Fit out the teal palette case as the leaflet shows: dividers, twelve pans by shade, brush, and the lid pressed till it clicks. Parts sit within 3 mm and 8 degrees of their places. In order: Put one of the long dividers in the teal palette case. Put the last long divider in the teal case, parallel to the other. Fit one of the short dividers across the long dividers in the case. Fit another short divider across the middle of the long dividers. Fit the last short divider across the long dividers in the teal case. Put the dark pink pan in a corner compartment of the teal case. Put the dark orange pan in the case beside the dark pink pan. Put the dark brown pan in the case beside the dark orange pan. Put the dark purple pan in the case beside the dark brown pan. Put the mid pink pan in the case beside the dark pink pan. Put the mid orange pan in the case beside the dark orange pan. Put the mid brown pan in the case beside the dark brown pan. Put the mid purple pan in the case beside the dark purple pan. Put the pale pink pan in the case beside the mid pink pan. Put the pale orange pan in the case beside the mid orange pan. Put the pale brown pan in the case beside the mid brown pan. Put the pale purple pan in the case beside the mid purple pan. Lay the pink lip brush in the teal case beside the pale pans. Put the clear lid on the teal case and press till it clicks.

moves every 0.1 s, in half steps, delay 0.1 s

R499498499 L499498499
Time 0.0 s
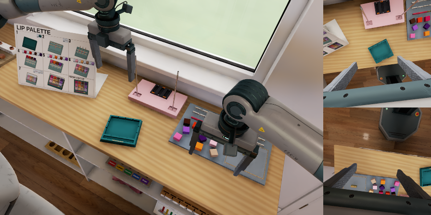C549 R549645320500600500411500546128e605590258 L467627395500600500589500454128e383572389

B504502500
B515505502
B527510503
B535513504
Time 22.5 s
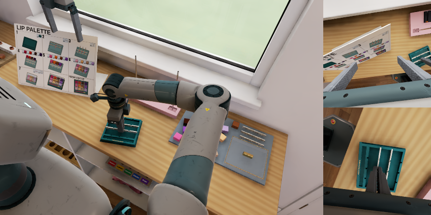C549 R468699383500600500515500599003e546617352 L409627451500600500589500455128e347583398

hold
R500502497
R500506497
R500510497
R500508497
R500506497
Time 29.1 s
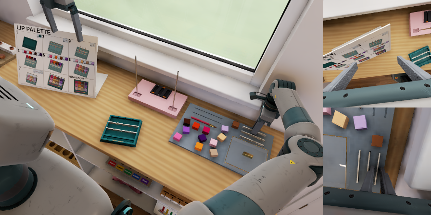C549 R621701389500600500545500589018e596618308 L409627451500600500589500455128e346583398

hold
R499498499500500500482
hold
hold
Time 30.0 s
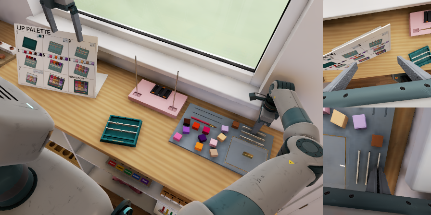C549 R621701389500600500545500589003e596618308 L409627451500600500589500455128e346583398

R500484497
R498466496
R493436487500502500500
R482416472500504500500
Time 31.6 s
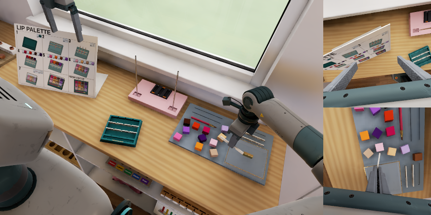C549 R580682358501600500571499570003e609606277 L409627451500600500589500455128e346583398

R361500528500530503500e470494593
R364500534500530503500
R365498538500530500500
R367498542500530500500
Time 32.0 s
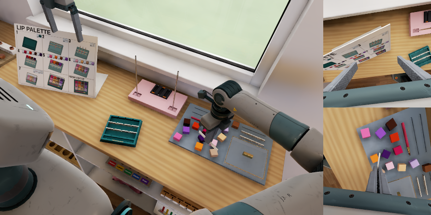C549 R554682364500600500584500555003e603605295 L409627451500600500589500455128e347583398

R367498545501530501500
R367500545501530501500
R368500543501530501500e431500608
R370500542501530501500e425500605
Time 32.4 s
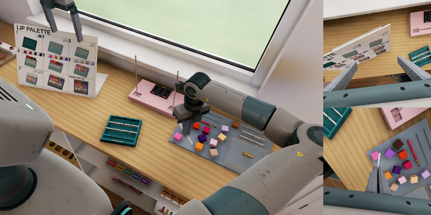C549 R532683372501600500592500539003e593606314 L409627451500600500589500455128e347583398

R368498540501528501500e415498604
R368500540501528501500 Le507500504
R367500539501530501500
R368498538501530501500
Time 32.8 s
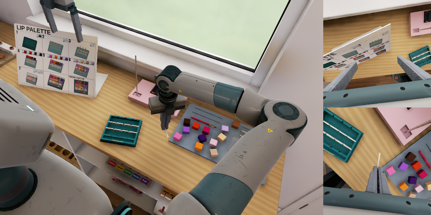C549 R512683378501600500597500525003e582605327 L409627451500600500589500455128e347584398

R365500532501530501500
R364498531501530501500
R364498528501530501500
R365500524501530501500
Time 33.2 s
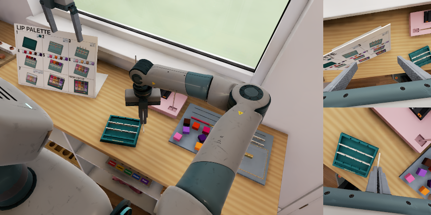C549 R487683384500600499600500506003e561605344 L409627451500600500589500455128e346583398

R372508519501528501500
R380520516500526500500
R400538513500522500500
R421554508501518501500
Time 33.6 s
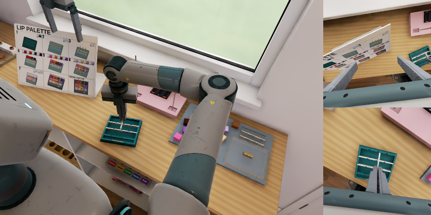C549 R466686388500600499599499490003e543608353 L409627451500600500589500455128e347583398

R452558504503512500500
R476550502
R491532497
hold
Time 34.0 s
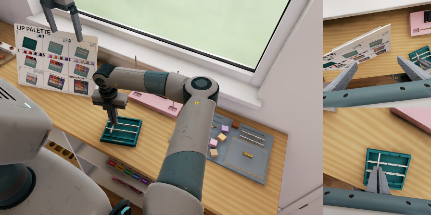C549 R460695389501600500599499485003e537614356 L409627451500600500589500455128e347583398

R500504497
hold
hold
hold
hold
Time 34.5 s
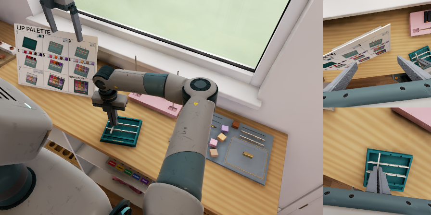C549 R460696389501600500599499485003e537614356 L409627451500600500589500455128e347583398

hold
R503498497
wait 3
R503504497
R504512496
R504516496
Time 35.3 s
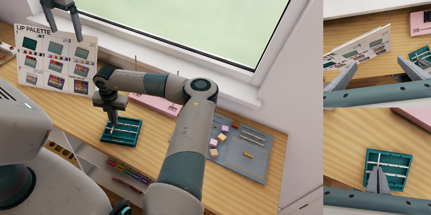C549 R460696388501600500599499485003e537614355 L409627451500600500589500455128e347583398

R503514497
R501512499
R501512499
R501516499
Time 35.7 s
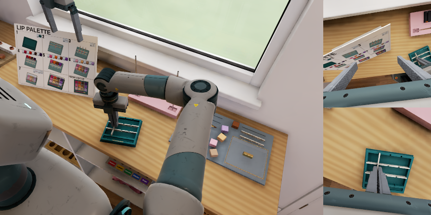C549 R461698388500600500599500485003e537616355 L409627451500600500589500455128e347583398

R501520499
hold
hold
R503514497
R503506497
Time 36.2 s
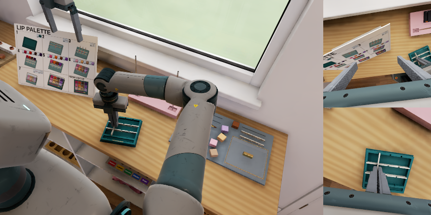C549 R461698388501600500599499485003e537616355 L409627451500600500589500455128e347583398

R500500497
R500494497
R500492497
hold
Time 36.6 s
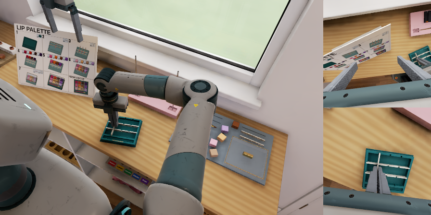C549 R461698388501600500599499485003e537616355 L409627451500600500589500455128e347583398

hold
hold
hold
hold
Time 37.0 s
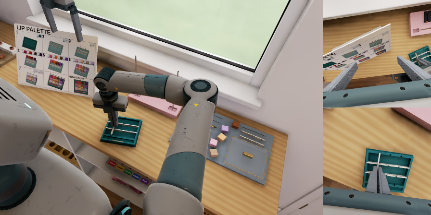C549 R460697388501600500599499485003e537615355 L409627451500600500589500455128e347583398

R500500497
R500502497
R500504497
R501508496
R501510496
R503512497
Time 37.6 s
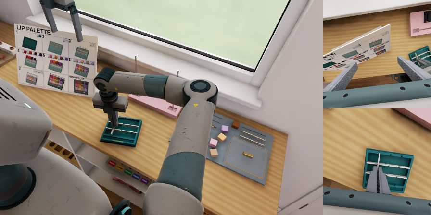C549 R460698388501600500599499485003e537616355 L409627451500600500589500455128e347583398

R501510499
R501510499
hold
hold
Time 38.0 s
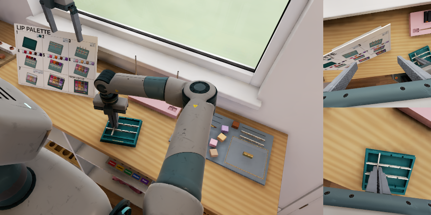C549 R460700388500600500599500485003e537617355 L409627451500600500589500455128e347583398

hold
hold
R500502497
hold
R500502497
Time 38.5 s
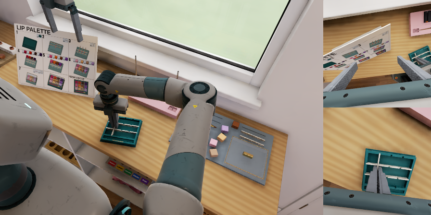C549 R460701388500600500599500485003e537617355 L409627451500600500589500455128e347583398

R501500499500500500515
hold
hold
hold
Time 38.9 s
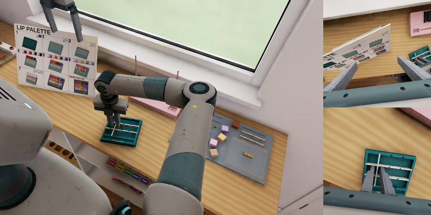C549 R460701388501600500599499485018e537618355 L409627451500600500589500455128e347583398

R501496496
R501484496
R503466497
R515438495501496501500
R535418492500492500500
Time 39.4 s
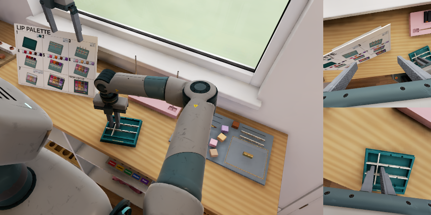C549 R461698388500600500599500485018e537617355 L409627451500600500589500455128e347583398

R569418488500484500500
R599432483500476500500
R623456481500472500500
R635474479499470501500
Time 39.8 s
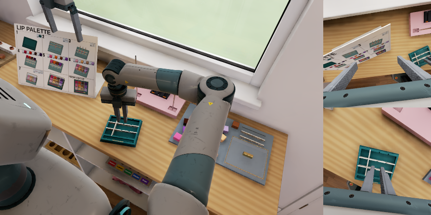C549 R472686387500600501600500495018e547609352 L409627451500600500589500455128e347583398

R638486476497468500500
R638494476499468499500e603490432
R637496475499468499500
R638498474500470500500
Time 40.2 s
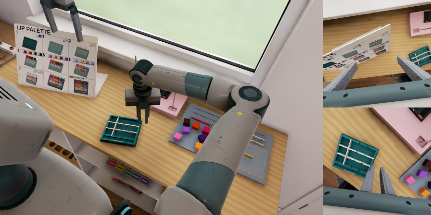C549 R498684383500600500599500515018e570606338 L409627451500600500589500455128e346583398

R639498472500470500500
R641498471500468500500
R639498469499468499500
R638498468499468499500
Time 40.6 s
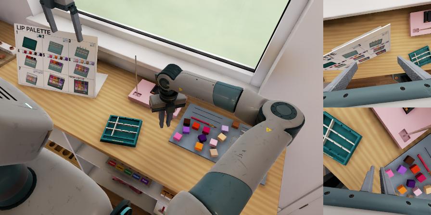C549 R518684380500600500595500531018e582606327 L409627451500600500589500455128e346583398

R638498465499470499500
R638500465500470500500e562496408
R638500465500468500500
R639498466501468499500
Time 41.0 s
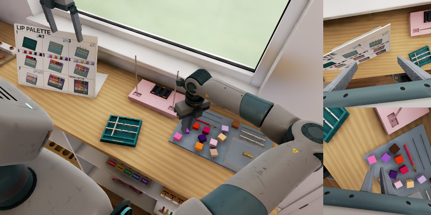C549 R541684375500600500588500547018e594606312 L409627451500600500589500455128e346583398

R638498468501468499500
R639500472501468499500
R638500479500468500500
R638500485499468499500
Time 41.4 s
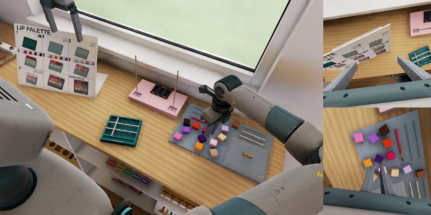C549 R567684370500600500576500565018e604607293 L409627451500600500589500455128e346583398

R640498495499468499500
R640498503500468497500e509500473
R638498517501470499500e503500491
R634498530501470499500e495502517
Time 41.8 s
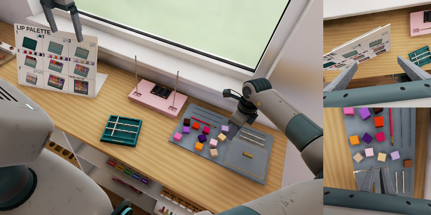C549 R590684370500600500563500577018e606607287 L409627451500600500589500455128e346583398

R627502543501472499500e487508540
R619510549501474499500e482514554
R603526548501476499500e478522561
R586540540500480497500
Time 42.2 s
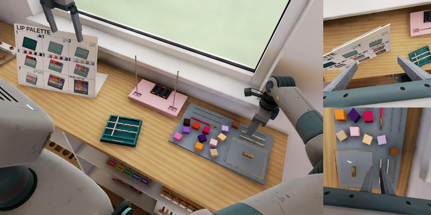C549 R609685377499600500552501585018e605608291 L409627451500600500589500455128e346583398

R557548527500486497500
R532544516
R510530507
R501514501
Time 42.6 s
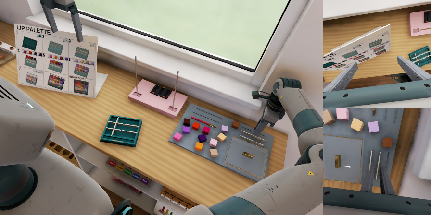C549 R618693382499600499545501589018e602613299 L409627451500600500589500455128e346583398

hold
R499500499
hold
hold
hold
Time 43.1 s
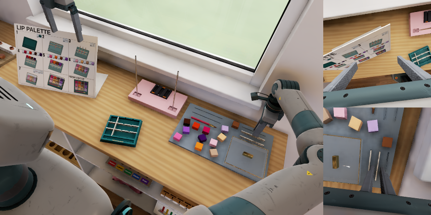C549 R618694382500600500545500589018e601613299 L409627451500600500589500455128e346583398

hold
R497498497
hold
hold
R499498499
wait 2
R499506499
R499516499
R501528499
